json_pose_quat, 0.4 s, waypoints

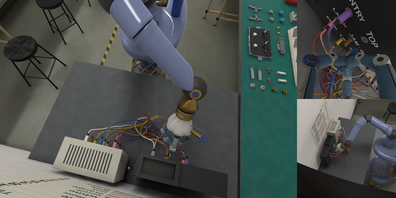R 620 243 167, 56 -5 -83, 34 -90 29, 0, tips 0 -8 134, 5 3 131, -7 6 134. Base. Camera 727 165 809, -39 -7 -92, -22 98 2
{"arm": {"position": [0.620, 0.243, 0.167], "rotation": [0.091, 0.933, 0.208, 0.281], "gripper": 0.000, "thumb": [0.000, -0.008, 0.134], "index": [0.005, 0.003, 0.131], "middle": [-0.007, 0.006, 0.134]}, "base": [0.000, 0.000, 0.000]}

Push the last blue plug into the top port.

{"arm": {"position": [0.628, 0.244, 0.166], "rotation": [0.094, 0.932, 0.204, 0.284], "thumb": [0.000, 0.004, 0.126], "index": [-0.006, -0.003, 0.122], "middle": [0.008, -0.005, 0.121]}}
